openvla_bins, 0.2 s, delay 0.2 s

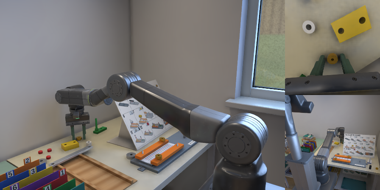R -314 209 1240, 1 97 24, -96 8 -27, 39. Base. Camera 508, -1 -97 -24

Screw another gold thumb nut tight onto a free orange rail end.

128 128 128 128 128 128 50 128 128 128
